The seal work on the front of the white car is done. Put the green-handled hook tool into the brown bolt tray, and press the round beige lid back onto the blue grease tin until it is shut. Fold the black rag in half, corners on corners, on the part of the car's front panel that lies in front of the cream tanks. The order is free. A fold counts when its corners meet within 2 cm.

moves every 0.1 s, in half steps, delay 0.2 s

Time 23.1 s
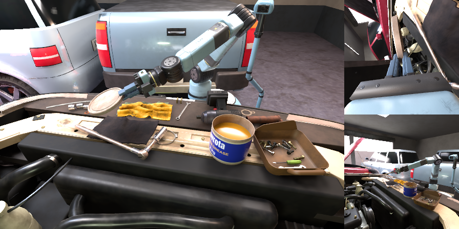C536 R451594411411532466530595510012e582543500

R611490476496494509500
R612492474498494511500
R611494476496494509500
R611496476497496508500
R611498479497496508500
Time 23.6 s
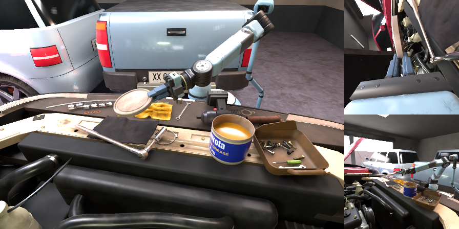C536 R481592404411523460521597509012e606550504

R610500478498496506500
R612502477498498506500
R608502480
R614506478499498502500
R610508481499500502500
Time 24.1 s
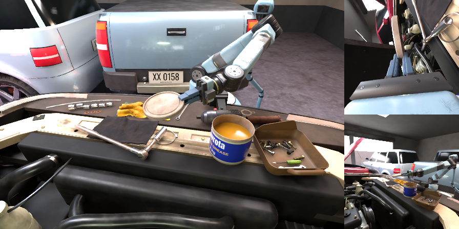C536 R510593398411517457515599508012e622556512

R611508479
R608508480499500502500
R610508481
R611510479499500502500
R607508481499500502500
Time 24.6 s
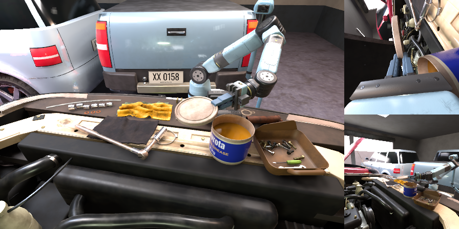C536 R540595393411516457514599507012e630559518

R603508481
R584506485
R563504488499500502500
R532500495
hold
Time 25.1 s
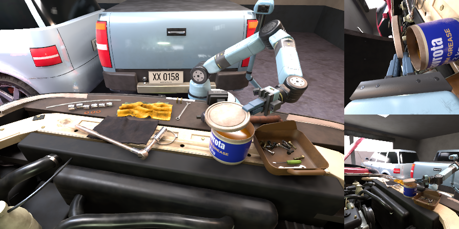C536 R566598388411515457513599506012e636564520

hold
hold
R503504485
R504514472
R503520473
